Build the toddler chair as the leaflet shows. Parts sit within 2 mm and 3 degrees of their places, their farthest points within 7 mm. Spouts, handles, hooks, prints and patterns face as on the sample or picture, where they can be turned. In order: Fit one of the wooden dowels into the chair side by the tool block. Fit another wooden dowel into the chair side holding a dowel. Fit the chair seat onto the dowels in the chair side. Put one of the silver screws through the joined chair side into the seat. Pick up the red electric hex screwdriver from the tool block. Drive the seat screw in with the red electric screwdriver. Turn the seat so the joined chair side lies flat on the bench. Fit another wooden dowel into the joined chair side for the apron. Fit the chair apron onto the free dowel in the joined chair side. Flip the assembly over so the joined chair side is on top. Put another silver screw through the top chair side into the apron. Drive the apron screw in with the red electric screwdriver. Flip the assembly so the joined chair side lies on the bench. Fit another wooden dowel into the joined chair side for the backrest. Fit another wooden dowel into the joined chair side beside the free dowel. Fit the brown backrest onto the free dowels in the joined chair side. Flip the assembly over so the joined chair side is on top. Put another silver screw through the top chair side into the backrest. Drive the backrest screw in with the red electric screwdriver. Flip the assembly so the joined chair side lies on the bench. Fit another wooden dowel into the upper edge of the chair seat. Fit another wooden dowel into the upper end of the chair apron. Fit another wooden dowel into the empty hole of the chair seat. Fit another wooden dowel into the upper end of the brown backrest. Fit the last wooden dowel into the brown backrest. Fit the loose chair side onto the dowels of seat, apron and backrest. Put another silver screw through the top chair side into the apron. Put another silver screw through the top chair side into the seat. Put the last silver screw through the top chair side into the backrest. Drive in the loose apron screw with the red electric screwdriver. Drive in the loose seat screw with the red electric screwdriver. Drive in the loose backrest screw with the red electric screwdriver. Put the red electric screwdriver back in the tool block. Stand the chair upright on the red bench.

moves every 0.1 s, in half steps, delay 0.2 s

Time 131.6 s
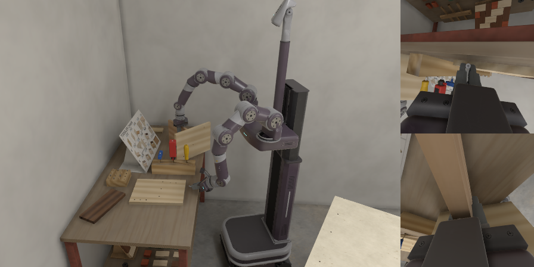C527 R467760748504600495577500564022e504646739 L489782628430555546445500416008e529682601

L501486498
hold
hold
hold
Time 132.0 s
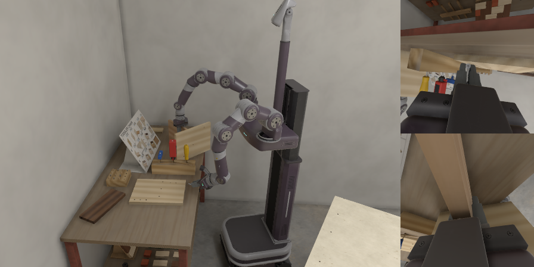C527 R467760748504600495576500564022e504646739 L489778628430555546445500416008e529678601

hold
hold
hold
hold
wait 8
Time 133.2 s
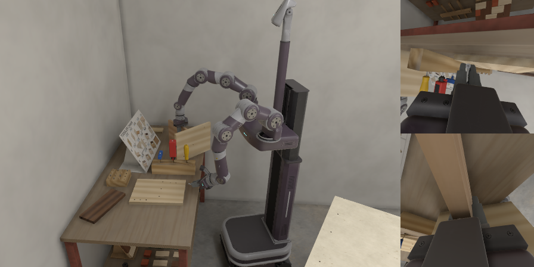C527 R467760748504600495576500564022e504646739 L489779628430555546445500416008e529677601

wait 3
L513496506499502502500
L522492517498502503500
L537488534494504506500
L551486550491506511500
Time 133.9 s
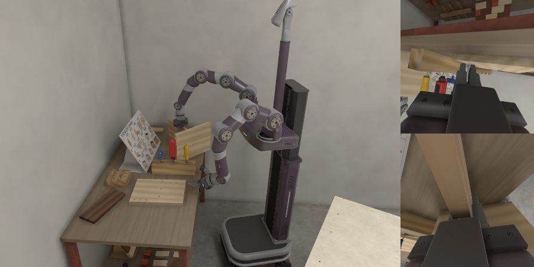C527 R467760748504600495576500565022e504646739 L490778629430555546444500417008e529677601

L561484567488508514500
L562480580488510514500
L557480588487510516500
L548480594487512516500
